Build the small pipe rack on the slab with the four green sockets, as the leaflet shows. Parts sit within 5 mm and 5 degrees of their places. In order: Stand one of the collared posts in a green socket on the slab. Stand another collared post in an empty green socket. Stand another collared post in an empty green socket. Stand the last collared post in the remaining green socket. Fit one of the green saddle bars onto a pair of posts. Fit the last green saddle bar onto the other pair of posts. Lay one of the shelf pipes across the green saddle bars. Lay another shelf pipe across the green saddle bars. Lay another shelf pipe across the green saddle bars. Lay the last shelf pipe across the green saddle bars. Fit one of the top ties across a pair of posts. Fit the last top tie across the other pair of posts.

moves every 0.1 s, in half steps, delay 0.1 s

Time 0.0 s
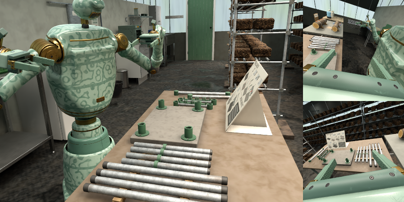C517 R410529462597525500499501400110e328570499 L486527587454526415412498548110e500572674

hold
L506502499502498501500
L531514494507488504500
L573538489514470512500
R499498502 L619568489525450517500e476484546
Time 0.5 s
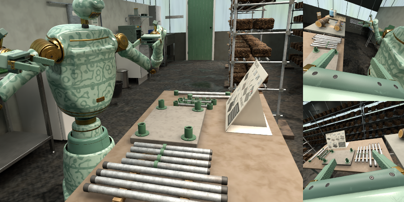C517 R410529462597525500499501400110e328570499 L493531586461528412408492538110e498571677

L656602502535436519500e473470561
L681634529545426519500e471458567
L686658564553422512500e472450566
L676664597557424505500e477442559
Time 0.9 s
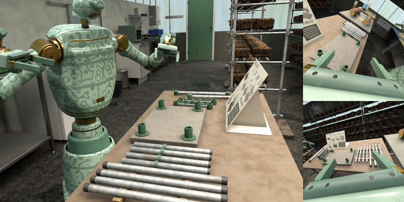C517 R410529462597525500499501400110e328570499 L528558592500553415404477485110e492564690

L653656621557432498500e484440549
L622630624553446493500e491442538
L591598612544460491500e496452527
L559562581532474492500e500464517
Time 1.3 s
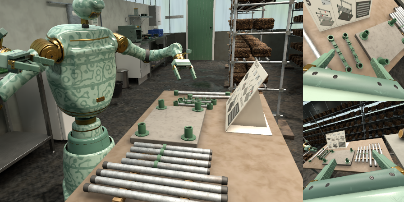C517 R410529462597525500499501400110e328570499 L555586616530579446418493444110e489553698

L529532546518486495500
L510508517
hold
hold
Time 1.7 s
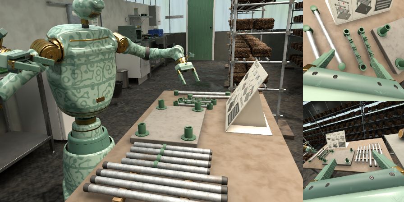C517 R410529462597525500499501400110e328570499 L558590622535582454421499439110e490551699

L500500500501500498500
hold
R502496504499498497500
R509492511499492494500
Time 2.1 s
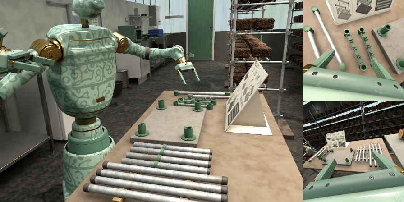C517 R410529462597524500500501400110e328571499 L559590622535582455421500439110e490550699

R515486520498488492500e502496494
R523478527498482489500e501492491
R526470537498478484500e506492487
R530462542500474478500e507494486
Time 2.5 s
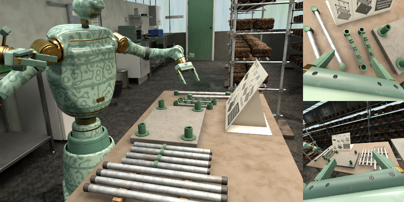C517 R415524468598516512512499401110e329569497 L559590622535582455421500439110e490550699

R535456548502472475500e510494482
R541450547504470469500e515494478
R546444543509472462500e517494478
R552442530514478459500e521494476
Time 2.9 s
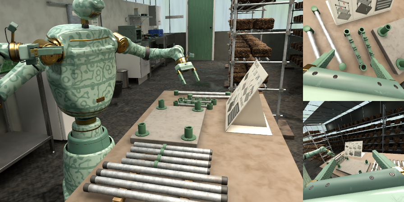C517 R423514477594494532532498405110e331568493 L559591622535582455421500439110e490551699

R559446516520486460500e525494474
R566454499525494464500e528496473
R571464485531502468500e527494475
R576480474537510477500e526492476
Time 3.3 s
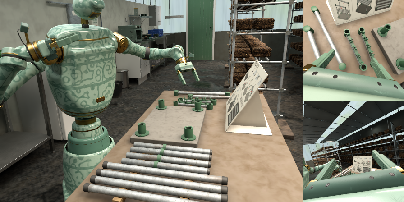C517 R437504478587464534538504408110e337566486 L559591622535582455421500438110e490550699

R581502463543516486500e526492476
R585528454544522499500e525490478
R589560447545526511500e522488479
R586592447542530524500e519484479
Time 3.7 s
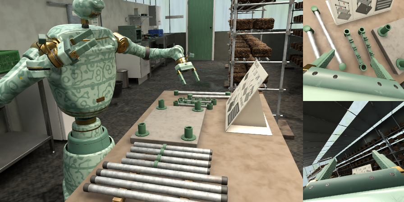C517 R455509469589455509526533409110e343563481 L559590622535582455421500438110e490550699

R583626450539534539500e516482480
R570656458536534551500
R549680468531532562500e512478482
R525698478525530570500e510476482
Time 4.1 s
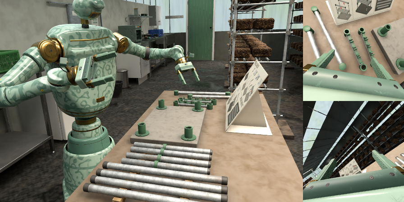C517 R470540460597488479489558419110e346560478 L559591622535582455421500438110e490550699

R497706491518526577500e507474483
R471692500510520577500e508474484
R454666503506514577500e511478483
R448636506501508573500e516480484
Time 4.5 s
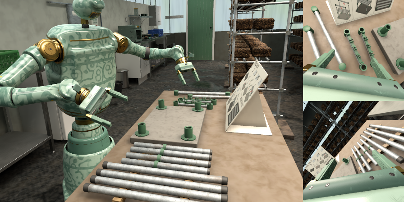C517 R467580458584542465447547429110e348556475 L559590622535582455421500439110e490550699

R447602510498500567500
R448576513499494562500
R452556513500490553500
R458542512500488546500
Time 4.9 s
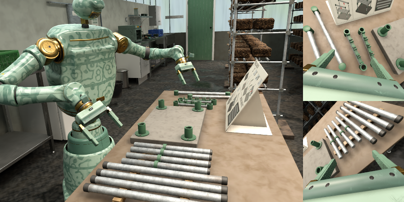C517 R456598461559573466434519427110e352553472 L559591622535582455421500439110e490550699

R462532513499488540500e515488488
R468522512500488532500
R474516509500490524500
R481510507500492517500
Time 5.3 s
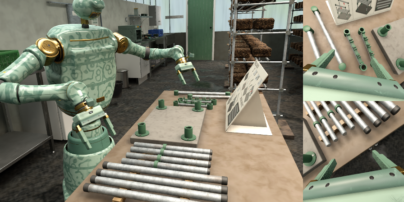C517 R449604463542586470438503421110e354551470 L559591622535582455421500439110e490550699

R489506505500496510500
hold
R499500502
R499498502500500500500
hold
R500498500
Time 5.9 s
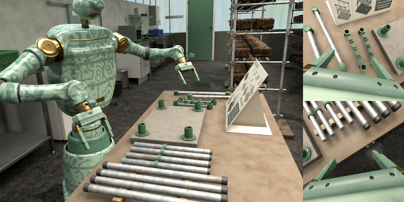C517 R448605464539588471440500420110e355551470 L559591622535582455421500439110e490550699

R500492500 L497492501
R500478500e499480502 L497478501e501476503
R500464500e499464504 L499464502e502454504
R499452502e498456506 L499452502e502442504
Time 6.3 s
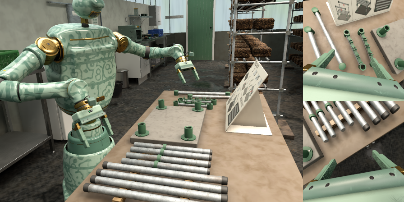C517 R448600464539587471440500420110e355547471 L559586622536582455421500439110e490546700

R499448502e498456506 L497446501e502440504
R500446500e498454506 L500444500e502438504
R498448499498500499500e498454506 L500446500e502438504
R497456501e498458506 L499458502e502444504
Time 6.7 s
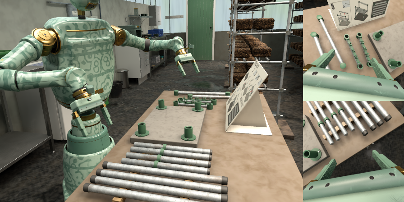C517 R448589464539587471440500420110e354538472 L558575622535582455421500438110e490533701

R500460500e498462506 L500460500e501446503
R500460500e500462507 L500460500e501446503
R500456500e501458506 L500454500e501442503
R499458502e501458506 L498456499e501444503
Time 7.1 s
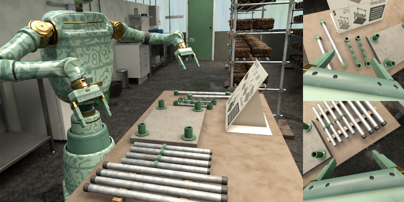C517 R448580464539587470440500420110e354529473 L558566622536582455421500438110e491521701

R500458500e501460506 L498460499e501444503
R500462500502500501500e501462506 L500462500e502446501
R500462500e501460506 L500460500e502446501
R499464502e501460506 L500462500e500450500
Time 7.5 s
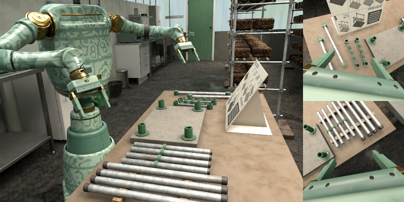C517 R448572464539588471440500420110e354521474 L558557622536582455421500438110e491509701

R497470501e500462507 L499470502e500458500
Re499478504 L499486502e501472498
R500496500 Le503484499
L501500498
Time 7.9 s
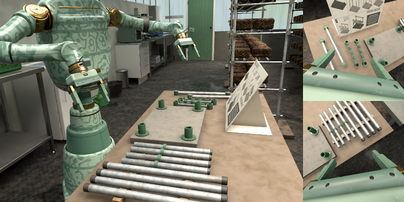C517 R447568464539588471440500420110e354516475 L558554622535582455421500438110e491503701

hold
hold
hold
B501500501
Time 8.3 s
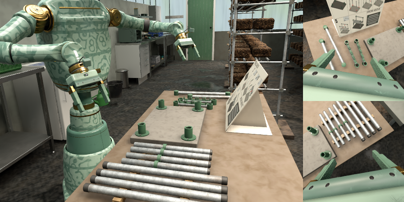C517 R448568464539588471440500420110e354516475 L558554622535582455421500439110e492503701

B504498506
B509496512
B514494518
B519493523
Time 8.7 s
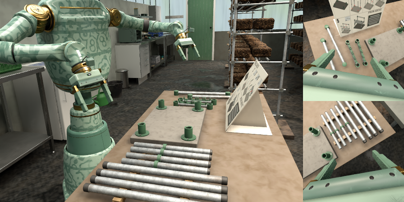C517 R454568462540587472442500418110e360516471 L560554624537582456423500436110e490502701

B522491529
B526490533
B528490536
B530489539
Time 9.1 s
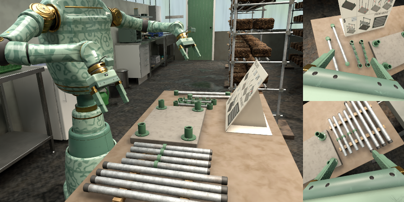C517 R473568459542587476450500413110e379516459 L563554630541582460429500429110e487502700

B530488540
B530488539
B530489538
B529490537
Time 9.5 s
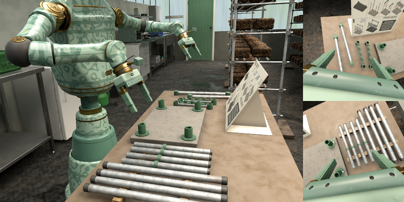C517 R497568458545588481461500408110e403516446 L566554638545582465438500421110e483502699

B526490534
B523491529
B519493524
B515494519
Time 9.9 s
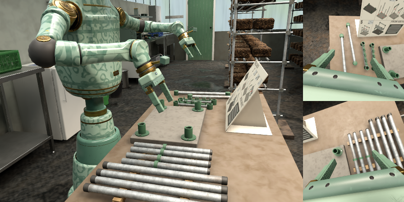C517 R515568458546588485469500405110e423516439 L569554644548582469445500416110e480502697

B510496514
B505498507
hold
hold
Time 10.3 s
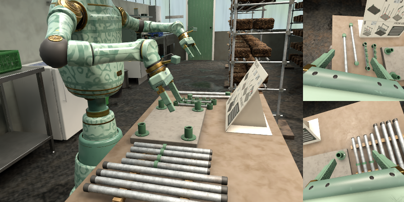C517 R521568459546588486472500404110e429516437 L569554646549582470448500415110e479502697

hold
hold
hold
hold
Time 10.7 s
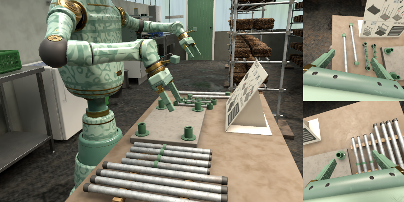C517 R520568459546588486471500404110e429516437 L569554646549582470448500415110e479502697

R497502501500500500483
R497520501
R494542501500500500460
R491572503500500500460
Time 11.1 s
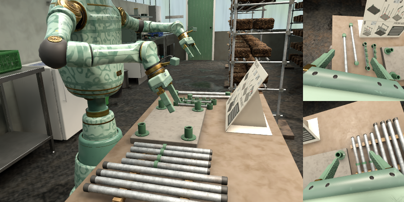C517 R520573459546588486471500404066e428517438 L569554646549582470448500415110e479502697

R489594505500498500461
R493598503
R500590500
R507566497
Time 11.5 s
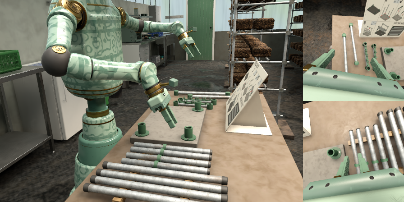C517 R519593460546588487472500404027e428525442 L569554646549582470448500415110e479502697

R511540498
R507518500
hold
hold
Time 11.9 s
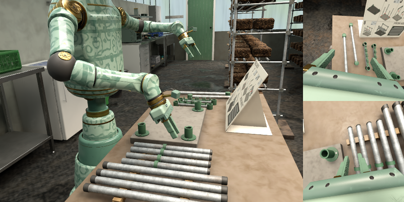C517 R521598459546588487472500404027e430528444 L569554646549582470448500415110e479502697

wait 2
R508514496
R516530491
R523544491501502498500
R527548489
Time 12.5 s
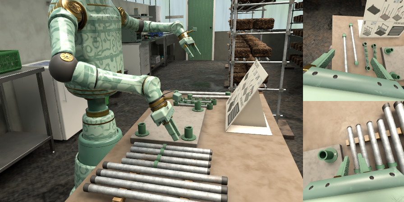C517 R523602458546588487472500404027e433531446 L569554646549582470448500415110e479502697

R526546491
R522540493
R515532496
R512524496
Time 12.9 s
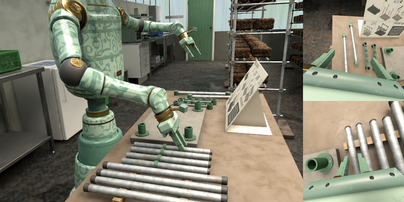C517 R528612456547587487471501404027e438535451 L569554646549582470448500415110e479502697

R507512497
hold
hold
R499500502500500500473
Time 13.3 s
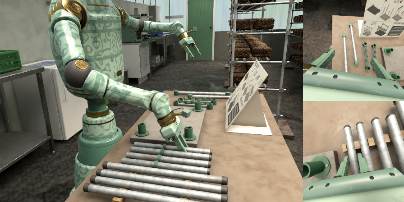C517 R529614456547587487471501404027e439536452 L569554646549582470448500415110e479502697

hold
hold
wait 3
R500478500
R501454503501500498500
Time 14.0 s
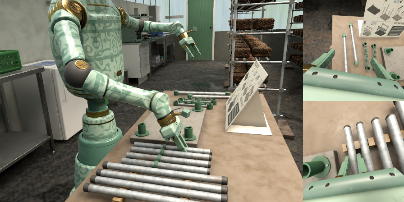C517 R529614456547587487471501404021e439535451 L569554646549582470448500415110e479502697

R504424508500500493500
R504404522501498488500
R509394537502498479500
R512392549502496472500
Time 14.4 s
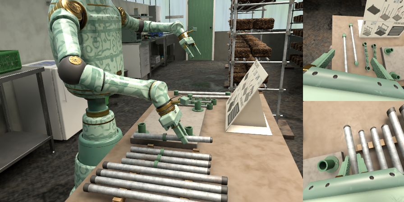C517 R530597459553584487472503404021e434529446 L569554646549582470448500415110e479502697

R513394555501496470500
R513392555502496468500
R512394557502496468500
R512392557501496470500
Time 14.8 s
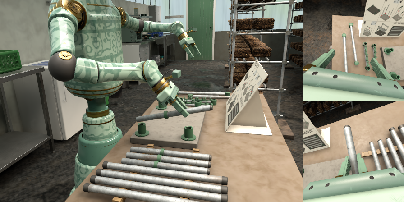C517 R533575471571570490476510403021e430527443 L569554646549582470448500415110e479502697

R511392556501496470500
R512392557504496469500
R513394559502494468500e511514512
R513398562501494470500
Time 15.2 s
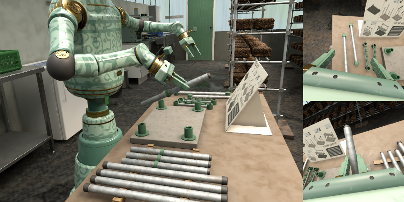C517 R535552483585553493482516403021e431528444 L569554646549582470448500415110e479502697

R516400569502496468500
R519404576502496468500
R522412582501494467500
R525424587501494467500
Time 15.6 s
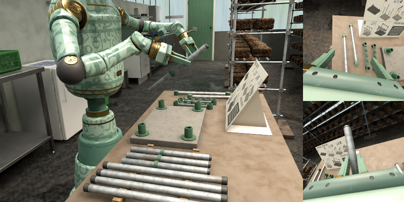C517 R539532498595531497490521403021e439534451 L569554646549582470448500415110e479502697

R530438595501494470500
R532454602502492472500
R536472607501492474500
R540490609500492476500
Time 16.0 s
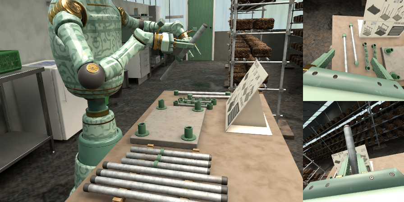C517 R545520519600510501499523403021e452542466 L569554646549582470448500415110e479502697

R540504609500490476500
R539514606498488474500
R536524600497486472500
R534532593495482468500
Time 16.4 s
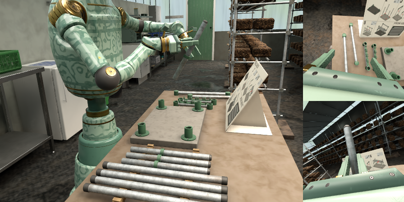C517 R554521541599490508510521403021e460547482 L569554646549582470448500415110e479502697

R524540575492480468500
R517548557492480468500
R511552544491480470500e515496517
R508556534491478470500
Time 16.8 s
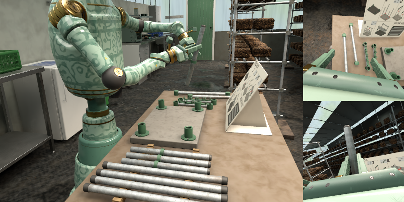C517 R559529556592467521526512404021e463548490 L569554646549582470448500415110e479502697

R506558526492480473500
R504562522494484477500
R500550514495490487500
R498538506
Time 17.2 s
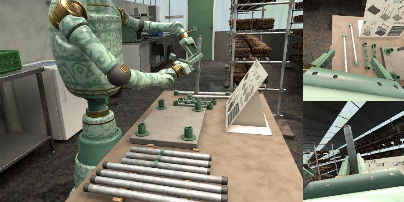C517 R561541562581452534540501408021e467546496 L569554646549582470448500415110e479502697

R500520500
hold
hold
hold
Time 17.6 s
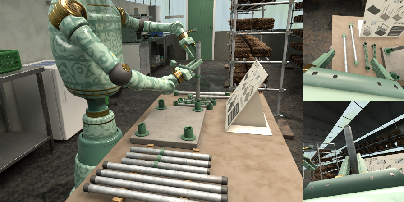C517 R561545563580452535540500409021e467546497 L569554646549582470448500415110e479502697

R499508497
R501518498
R500524500
R500526500
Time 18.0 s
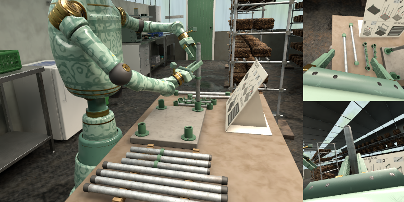C517 R561548562580452535540500408021e467546499 L569554646549582470448500415110e479502697

R500536500
R500542500
R500540500
R499530502
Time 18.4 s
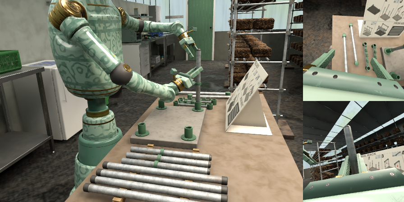C517 R561556562580452535540500409021e467547505 L569554646549582470448500415110e479502697

R498518499
R498506499
hold
hold
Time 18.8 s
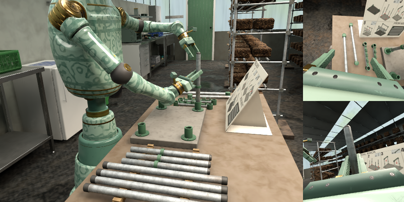C517 R561558562580451535540500408021e467547507 L569554646549582470448500415110e479502697

R498502499502500501523
R498502499
hold
hold
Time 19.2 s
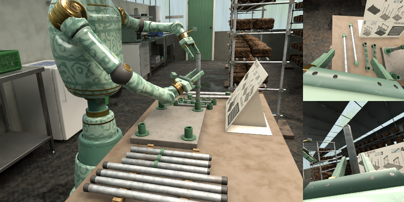C517 R561559562580452535540501408044e467548507 L569554646549582470448500415110e479502697

R496498499
R481500492
R465500481499500502500
R445504463498502506500
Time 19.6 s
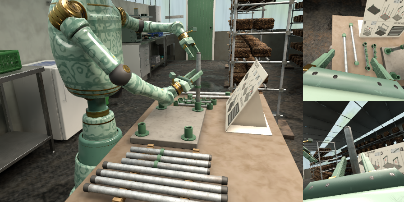C517 R557559561581452535540501408044e464549502 L569554646549582470448500415110e479502697

R438508446499504512500
R449516429500508522500
R467522420499510530497
R477526417496512534500
